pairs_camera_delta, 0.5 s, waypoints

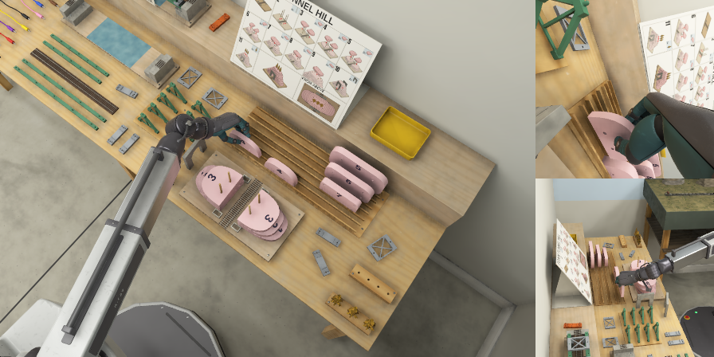R -87 -130 1456, 53 53 66, 53 -82 22, 10, tips 15 34 121, 20 59 122, 4 59 122, -12 60 119, -27 57 107. Base. Camera 1386, 0 -36 -93

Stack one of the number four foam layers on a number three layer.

position x=-19 y=+13 z=-71 rotation rx=-25.9 ry=+1.6 rz=-16.1 grip=-10 thumb thumb_x=+1 thumb_y=+14 thumb_z=-5 index index_x=+0 index_y=-9 index_z=-2 middle middle_x=+0 middle_y=-3 middle_z=-1 ring ring_x=+0 ring_y=-1 ring_z=+0 little little_x=+0 little_y=+0 little_z=+0 | base forward=+0 left=+0 turn_left=+0.0
